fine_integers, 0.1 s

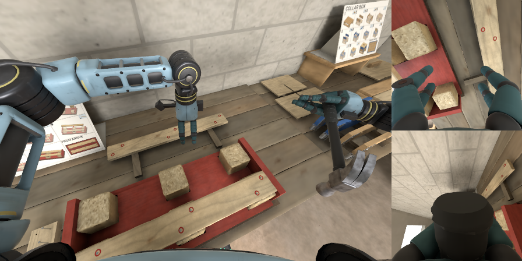R 503 -356 267, 41 91 -1, -5 1 -100, 0, tips 19 22 127, 19 31 141, -19 12 140, -19 -10 140. L 455 25 167, 0 0 -100, 100 4 0, 84, tips 19 50 131, 19 -50 131, -19 -50 131, -19 50 131. Base. Head 0 50. Camera 131 -3 555, 63 0 -77, 0 -100 0
50257,-35585,26728,-15474,3666,-2946,0,1858,2227,12746,1857,3150,14122,-1857,1176,13996,-1857,-988,13972,45491,2503,16716,-21739,-22679,75,8427,1853,5046,13137,1857,-5001,13106,-1857,-5039,13112,-1857,5026,13104,0,0,0,16,8801

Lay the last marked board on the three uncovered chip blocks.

50234,-35550,26807,-15503,3991,-2604,0,1858,5592,9005,1857,-2949,12021,-1857,186,13775,-1857,-995,13916,50006,6428,14887,-20131,-24181,-25,8483,1853,5066,13135,1857,-5100,13097,-1857,-5073,13108,-1857,5026,13094,-1,-4,-2,4,8805
